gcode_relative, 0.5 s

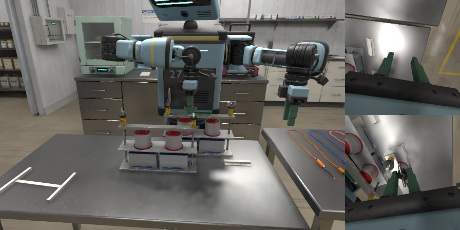R 380 9 292, 1 0 -100, 99 -11 1, 21. L 503 340 306, 0 0 -100, 99 -11 0, 42. Base. Camera 1237 9 587, -93 -8 -35, -8 100 0

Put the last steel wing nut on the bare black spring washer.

T1 G91 G1 X-30.2 Y12.7 Z-2.7 A0.0 B0.2 C0.4 S0.0
